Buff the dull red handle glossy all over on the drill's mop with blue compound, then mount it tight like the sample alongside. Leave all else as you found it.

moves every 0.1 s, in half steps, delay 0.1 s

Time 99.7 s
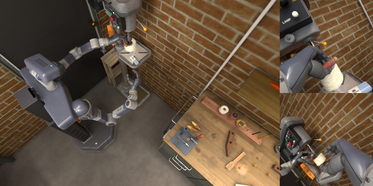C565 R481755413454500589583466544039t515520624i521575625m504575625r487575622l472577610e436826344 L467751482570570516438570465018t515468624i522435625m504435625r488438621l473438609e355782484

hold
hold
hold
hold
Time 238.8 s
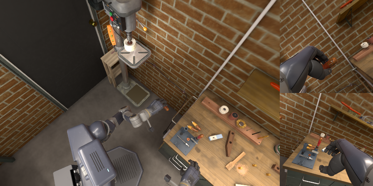C565 R564756254509591541575467557046t516516624i521577625m504578625r487578622l472579609e541784175 L540759348557571541442570459017t514470624i520438626m503439626r486440621l472444609e469805352

B495510490
hold
hold
hold
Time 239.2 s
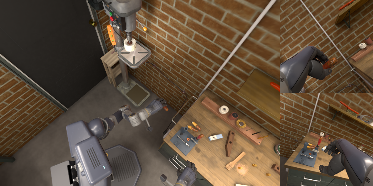C565 R561756253510591541577467555046t516516624i521577625m504578625r487578622l472579609e534784175 L540759348558571539441570460017t514470624i520438626m503439626r486440621l472444609e469805354

hold
hold
hold
hold
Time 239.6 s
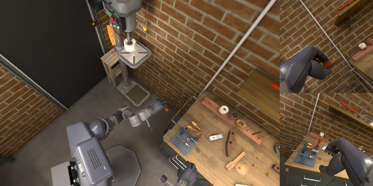C565 R561756253510591541577467555046t516516624i521577625m504578625r487578622l472579609e534784175 L540759347558571539441570460017t514470624i520438626m503439626r486440621l472444609e469805354

hold
Ri500501500
Rt499497500i499505501m500494498r500498499
Rt499488501i497515501m501479487r501483493l502492500
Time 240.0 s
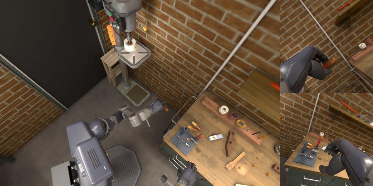C565 R562756253510591541577467555046t515516624i521577625m504577625r487578622l472579609e534784175 L540759347558571539441570460017t514470624i520438626m503439626r486440621l472444609e469805354

Rt499478500i495520500m502468467r502469476l504475492
Rt500476498i495520498m502475458r502468458l506462471
Ri497514497m502489466r500481455l504471457
Rm501498483l502488465
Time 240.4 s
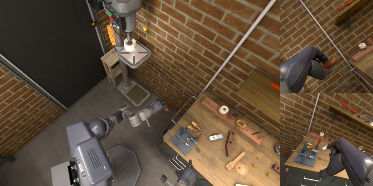C565 R561756253510591541577467555065t515493624i516601625m506544585r488542587l478544589e534784175 L540759347558571539441570460017t514470624i520438626m503439626r486440621l472444609e469805354

Rm500500494l500498481
Rm500500498l501500496
Rr500500498l501500498
Rl501500498
Rt500502501i499498501l500500497
R499506504501498498500t500514502i499484502 L497500498497500498500
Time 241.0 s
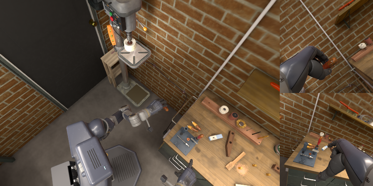C565 R561756253510591541577467555071t515488623i515606623m506544575r490540566l479539562e534784175 L540759347558571539441570460017t514470624i520438626m503439626r486440621l472444609e469805354

R506520512504498498500t500516502i500482502 L497502498493500495500
R517540524507496497500t500513500 L496506495485498490500
R527560534511492495500t500508499i500490499 L497510490478498482500
R533576543512490494500t500509500i500489500 L498514489475498480500
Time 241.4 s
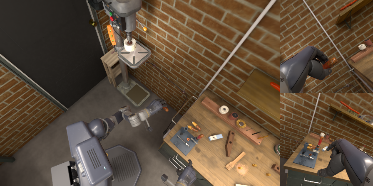C565 R564760256510590543575465556047t515503625i515588626m506544575r490540566l478539560e532789177 L539760347561571536444570456017t514470624i520438626m503439626r486440621l472444609e468807353

R537582548515490493500t500513500i500488500 L498516489472498480500
R538584551515490493500t500512500i500488500e452576530 L498516489471498479500
R539584549515490493500t500509500i500489500e452566527 L496516488470498477500
R539584549515490493500t500509500i500495500e455556529 L496516488470498477500
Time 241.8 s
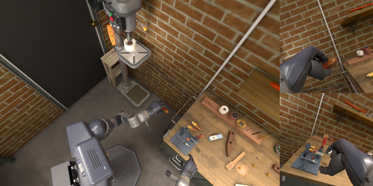C565 R572778266510584553569456557027t515516625i515574625m506544575r490540566l478539560e523807183 L540763344571566522456567441017t514470624i520438626m503439626r486440621l472444609e464815346

R539586549515492493500t500499500i500498500e459548530 L496516488472498478500
R537584548513492492500t501509498i501488497m500500498r500500499l501500499 L498516489471498479500
R537580545513490492500t500504500i500498500m499500500r501500500l501500500 L498518489469498478500
R531564536512492494500t501511498i501492498m500500499r500500499l500500499 L496518488470498477500
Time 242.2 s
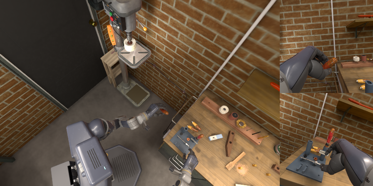C565 R580796278509578562562447557017t515522624i515566625m506544574r490540566l479539560e514818189 L540767341582557510468559426017t514470624i520439626m503439626r486440621l472444609e458823337

R520546527508496496500t502520494i503484494m500500497r500500497l500500498 L498518486472498478500
R510524514505498496500t500498501i500504501m500500501r500500501l500500501 L498516486471498479500
R504508505t499492502i498510503m500500502l500500501 L498516486471498479500
Rm500500502r500500502 L499518487472498478500
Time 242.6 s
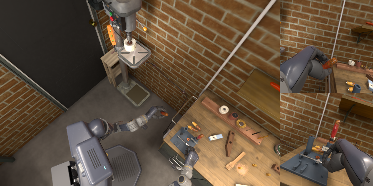C565 R585807284509574567558441557000t516538621i517554622m506544572r490540564l479539558e512820193 L541770338590543500478546414017t514470624i520439626m503439626r486440621l472444609e451829327

L499520487472498478500
L498520486469498478500
Ri500501500 L498518486469498478500
L500518486472498478500
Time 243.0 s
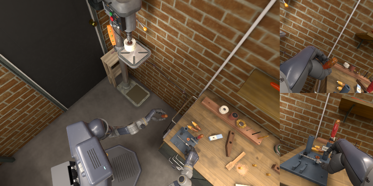C565 R586807285509573567558441556013t515527624i515566625m506544574r490540566l478539560e512820193 L541774335596527494486528405017t514470624i520439626m503439626r486440621l472444609e443833318

L499518487472498478500
L499518487471498479500
L499516487474498482500
L500512490480500486500
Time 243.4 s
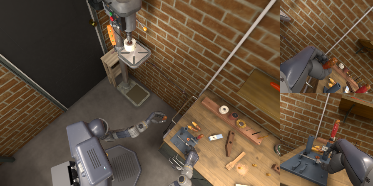C565 R586807285509573567558441556014t515526624i515567625m506544574r490540566l478539560e512820193 L542777332599509491491509401017t514470624i520439626m503439626r486440621l472444609e436834312

L499506494489500492500
L497502498
L497500498498500499500
L497498500
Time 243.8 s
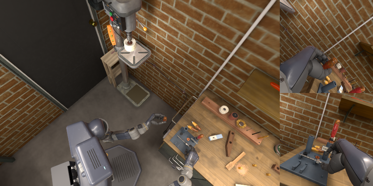C565 R586807285509573567558441556014t515526624i515567625m506544574r490540566l478539560e512820193 L542779330600501491491500400017t514470624i520439626m503439626r486440621l472444609e433834309

hold
hold
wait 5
R499504504 L497500500
R499512512
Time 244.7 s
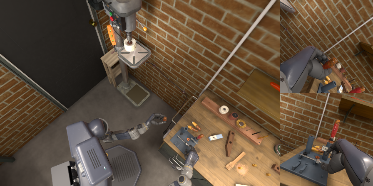C565 R586807285509573567558441556014t515526624i515567625m506544574r490540566l478539560e512820193 L542779330600501491491500400017t514470624i520439626m503439626r486440621l472444609e433834310

R499524519
R500530524 L497498500
R502530526
R501526523t500504500i500496500
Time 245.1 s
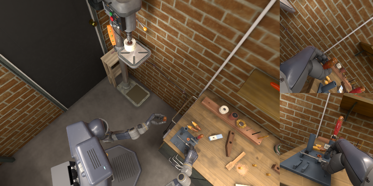C565 R586812288509573567558441556014t515526624i515567625m506544574r490540566l478539560e511821195 L542779330600501491491500400017t514470624i520439626m503439626r486440621l472444609e433834309

R500516514500500500500i500495500
R499508509t500504500i500495500
R498506506t500503501i501494500
Rt500499501i501494500
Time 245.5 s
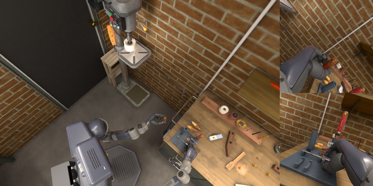C565 R586816292509573567558441556006t515531624i515563626m506544574r490540566l478539560e511821197 L541779330600500491491500400017t514470624i520439626m503439626r486440621l472444609e433834309

Ri500498499
Rt500507497i501490496m500500499r500500499l501500499
Rt501517493i503481492m500500497r500500497l501500497
Rt502524491i504476490
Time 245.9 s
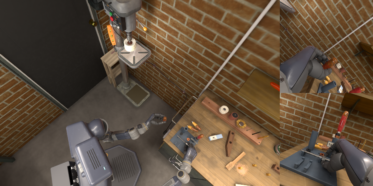C565 R586816292509573567558441556004t516532624i516560625m506544574r490540566l479539559e512821197 L542779330600501491491500400017t514470624i520439626m503439626r486440621l472444609e433834309

Rm500500497r500500497l501500497
Rt501522492m500500497r500500497l501501497
Ri500476489m500500497r500500497
Rm500500497r500500497l500500498
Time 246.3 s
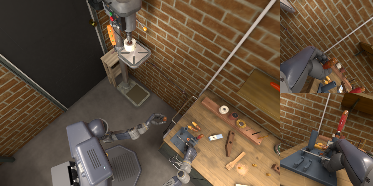C565 R587816292509573568558441556002t517534624i521559626m506544570r490540562l479539556e511822197 L542779330600501491491500400017t514470624i520439626m503439626r486440621l472444609e433834309

Rt501522491m500500497r500501497l500500498
hold
R500500500t503522491m500500497r500501498l500501498
R500496500
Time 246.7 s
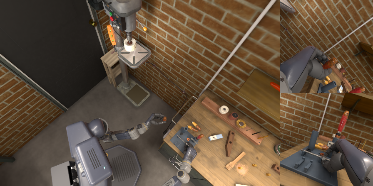C565 R586816292509573568558441556002t515534623i517559625m506544566r491541558l479540553e511822197 L541779330600500491491500400017t514470624i520439626m503439626r486440621l472444609e433834309

R499488502 Lr501504499
R496470499t503522491i503477490m500501498r499501499l500501499
R491452499t504520492i503480491
R482434495t504518493i502481492r499501499l500501499e520484489
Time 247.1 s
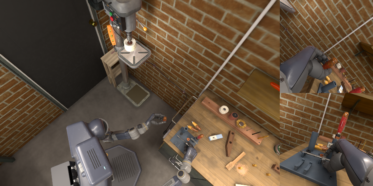C565 R586814292509573567558441557002t515534623i518559625m506544564r490541557l479541551e512821197 L542779330600501491491500400017t514470624i520439626m503439626r486440621l472444609e433834309

R473418493t503514495i499484493r500502499e522480486
R470412494500498497500t504517494i499481492e527478490
R471418497497496493500t505520493i502479491e529476493
R479438502495492487500t504523491i504478490e528476495
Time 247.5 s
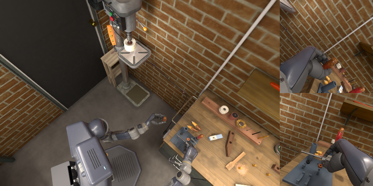C565 R582798291509573567557441557003t516533623i516559625m506545563r490543556l478542551e517817194 L542779330600500491491500400017t514470624i520439626m503439626r486439621l472444609e433834309

R487458508492490477500e524476497
R494474513491486471500i499477489
R495480514490484469500t506522492i499476489
R497484515490484469500
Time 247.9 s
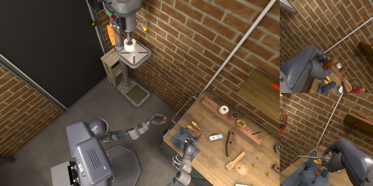C565 R579788292516575564543436564002t514534623i521559625m506545563r490543556l478542551e522812194 L542779330600500491491500400017t514470624i520439626m503439626r486439621l472444609e433834309

R497484515489486468500t507522491i502477490
R497484515489486468500t504523491i504478491
R497484515487484469500
R498484513487484469500
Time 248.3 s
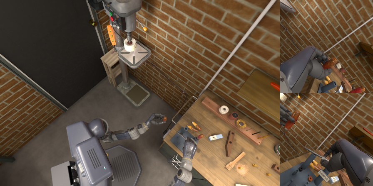C565 R579784295527575560520434573003t519534624i517559625m506545563r490543556l478542551e526808194 L542779330600501491491500400017t514470624i520439626m503439626r486439621l472444609e433834309

R495484514490486469500t501522491i502477489
R495484514490486469500
R498484513489486468500
R498484513489484468500
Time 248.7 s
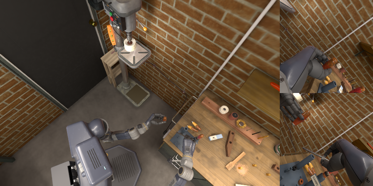C565 R579781298538572558496439579003t519534624i517559625m506545563r490543556l478542551e530804195 L542779330600501491491500400017t514470624i520439626m503439626r486439621l472444609e433834309

R497484515487484469500
R495484514489486470500
R496486512490486469500
R496486512489484468500e517476504
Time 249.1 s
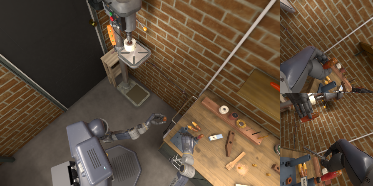C565 R580778301548567557473450582003t519534624i516559625m506545563r490543556l478542551e533800197 L542779330600501491491500400017t514470624i520439626m503439626r486439621l472444609e433834309

R498484513489484468500t500522491e518472505
R498484513487486469500
R497486515487486469500
R498486513490484469500
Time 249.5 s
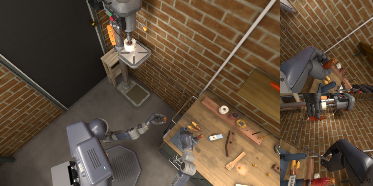C565 R580775304557559557453466582003t519534624i516559625m506545563r490543556l478542551e537794198 L542779330600501491491500400017t514470624i520439626m503439626r486439621l472444609e433834309

R498486513490484469500
R498486513489486468500
R498488516489486470500
R502490526490488476500
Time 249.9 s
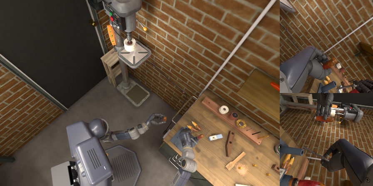C565 R580772308563549560438486577002t518534623i516559625m506545563r490543556l478542551e539790200 L542779330600501491491500400017t514470624i520439626m503439626r486439621l472444609e433834309

R505492535492490480500
R508496537t499522492
R507500532499498494500
R502500518
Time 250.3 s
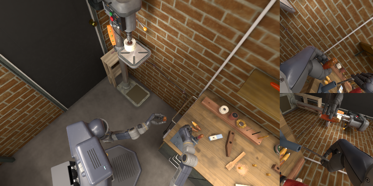C565 R582770315566543562432499573002t518534624i516559625m506545563r490543556l478542551e541786206 L542779330600501491491500400017t514470624i520439626m503439626r486439621l472444609e433834309

R499498504
hold
hold
Rt503523491
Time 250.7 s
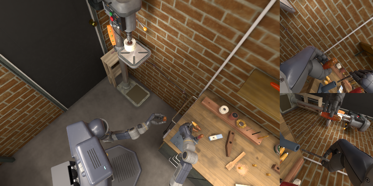C565 R583770317566542562431500573003t516533624i516558625m506545563r490543556l478542551e542785208 L542779330600501491491500400017t514470624i520439626m503439626r486439621l472444609e433834309

hold
hold
R498502499
R497504498
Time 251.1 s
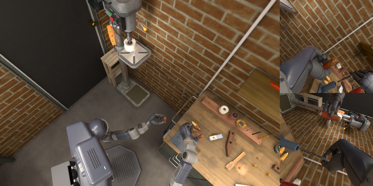C565 R583770317566542562431500573003t516534624i516558625m506545563r490543556l478542551e541785208 L542779330600501491491500400017t514470624i520439626m503439626r486439621l472444609e433834309

R497508498
R497512498
R498514499e499504494
R498512499
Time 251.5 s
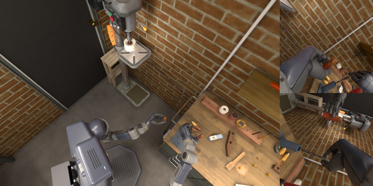C565 R582772317566542562431500573003t516534624i516558625m506545563r490543556l478542551e541787207 L542779330600501491491500400017t514470624i520439626m503439626r486439621l472444609e433834309

R498514499
R498520499
R497528500498500499500
R497534500
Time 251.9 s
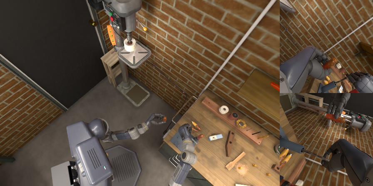C565 R583776317566542562431500573003t516534624i516558625m506545563r490543556l478542551e540789206 L542779330600501491491500400017t514470624i520439626m503439626r486439621l472444609e433834310

R497542500497500500500
R497550500
R497552500498500499500
R496548499
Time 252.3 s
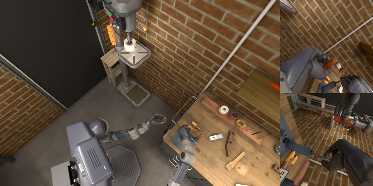C565 R582785317566543561431501573003t516534624i516558625m506545563r490543556l478542551e538794206 L542779330600501491491500400017t514470624i520439626m503439626r486439621l472444609e433834310

R497538498500502500500 Lt503467486i500519493m501511495r501505498
R498526499500504500500e493510495
R497514500500506500500
R497508500 Li499518493
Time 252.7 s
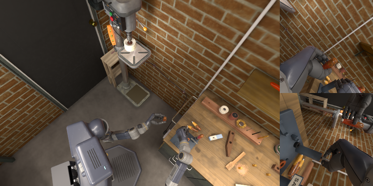C565 R582794317567543560432502574003t516534624i516558625m506545563r490543556l478542551e535798205 L542779330600501491491500400017t514470624i521439626m504439626r486440621l472444609e433834309

R497502500500500500500
R498500499500496500500
R500500497500490500500
R500502497500488500500
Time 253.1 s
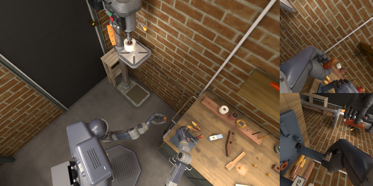C565 R582796317567543560433501574003t516534624i516558625m506545563r490543556l478542551e535799205 L542779330600501491491500400017t515470624i522439626m504439626r487440621l472444609e433834309

R498502499498494499500
R497502500498502499500t503523490i504478490
R497502500500506500500
R497502500500506500500
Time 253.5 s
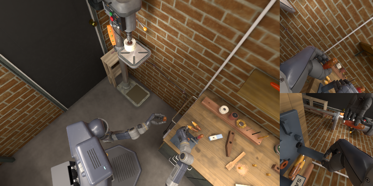C565 R582796317565543563430502571003t516534624i516558625m506545563r490543556l478542551e535799205 L542779330600501491491500400017t515470624i522439626m504439626r487440621l472444609e433834309

hold
hold
Rt502517494i503483494
Rt501506498i501494498
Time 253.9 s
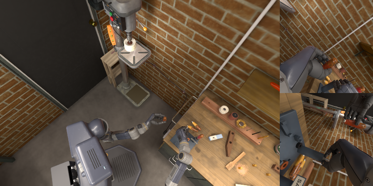C565 R582796317566543561432502573003t516534623i516559625m506545563r490543556l478542551e535799205 L542779330600501491491500400017t515470624i522439626m504439626r487440621l472444609e433834309

Rt500499500i500501500
Rt500498500i500502500
Rt500497500i499503500
Rt501496500i500504500
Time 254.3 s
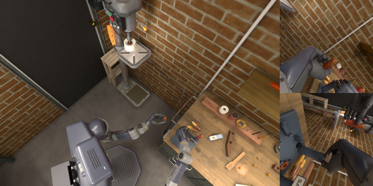C565 R582796317566543561432502573006t515532623i516560625m506545563r490543556l478542551e535799205 L542779330600501491491500400017t515470624i522439626m504439626r487440621l472444609e433834309

Rt500493501i499508500m500499505r500498504l500498504
Rt500493501i500508500m500499504l500499503
Rm500499507r500498507l501498505
Rt500499500i500501500r500500504
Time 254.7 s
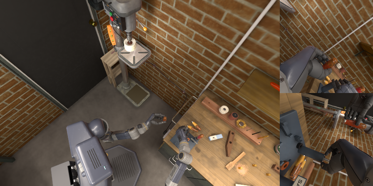C565 R582796317566543561432502573016t515525624i515568625m507544566r490541559l478540553e535799205 L542779330600501491491500400017t515470624i522439626m504439626r487440621l472444609e433834309

Rt500501500m500500506r500500504l500500502
Rm500499503r500500502l500500502
Rm500500502r500500502
Rm500500502r500500502l500500502
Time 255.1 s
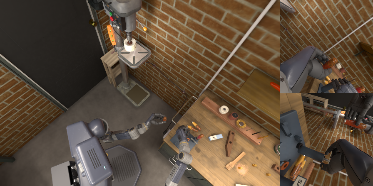C565 R582796317566543561432502573016t515524624i515570625m507543573r490541564l478539557e535799205 L542779330600500491491500400017t515470624i522439626m504439626r487440621l472444609e433834309

R497498498l500500502
R493496495r500499501
R488498489
R479498478499500502500
R473502466498498503500l501500500 Lt504467486
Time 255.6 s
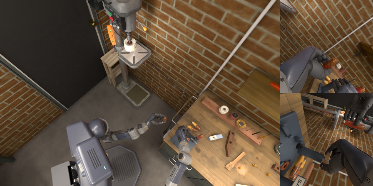C565 R581796316566543561432502573016t515525624i515569625m507543574r490540566l478539559e534799204 L542779330600501491491500400017t515470624i522439626m504439626r487440621l472444609e433834309

R482518453496496509500t500505499i501496499m500501499r500500499
R496534443491494516500t500501500i500498500m500501500r499500500e490506466
R514548442488492521500t500503500i500497500r500500499
R524552446488492521500t500506499i500494499m500500498r500501498l500500498
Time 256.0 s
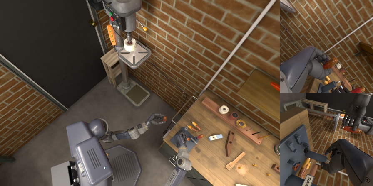C565 R578800307562550561430500571013t515527624i516567625m507544574r490540566l479539559e532802197 L541779330600500491491500400016t515470624i522439626m504439626r487440621l472444609e433834309

R519540462491494516500t500499500i500501500m499500500r500500501l500500501
R511524478493496510500r500500501l500500501
R502510490
Rm500500501
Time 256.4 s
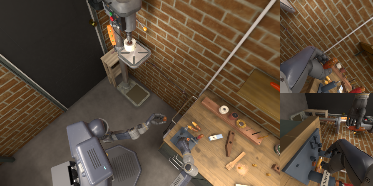C565 R582809298552561560427496568012t515528624i516566625m506544574r490540566l479539560e532802195 L542779330600501491491500400016t515470624i522439626m504439626r487440621l472444609e433834309

hold
hold
R502504504
R510512507
R519520511
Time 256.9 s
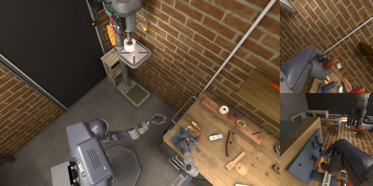C565 R582810298552562559426497568014t515526624i516568625m506544575r490540566l479539560e532802196 L542779330600501491491500400016t515470624i522439626m504439626r487440621l472444609e433834309

R524526514
R524528514
R519524511
R514516508
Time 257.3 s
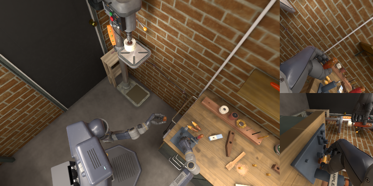C565 R587816301552562559426497568014t515526624i516568625m506544575r490540566l479539560e533802200 L542779330600501491491500400016t515470624i522439626m504439626r487440621l472444609e433834309

R508510503
R502504501
hold
hold
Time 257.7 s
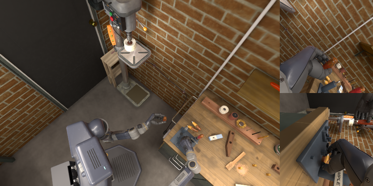C565 R590818302552561559426497568014t515526624i516568625m506544575r490540566l479539560e533801202 L541779330600500491491500400016t515470624i522439626m504439626r487440621l472444609e433834309

Rt501503500i500497500
Rt501504500
Ri500496500
R499500502t501504500i500496500 Lt502467486
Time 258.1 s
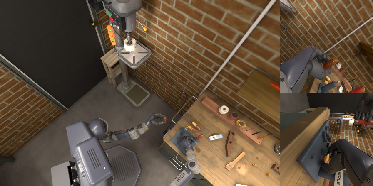C565 R590818302552561559427497568011t514528624i516566625m506544575r490540566l479539560e533801202 L542779330600501491491500400016t516470624i522439626m504439626r487440621l472444609e433834309

Rt501504500i500496500
Rt501504500i500496500
Rt502502499i500498499
Rt502506498i501495498m500500497r500500498l500500498
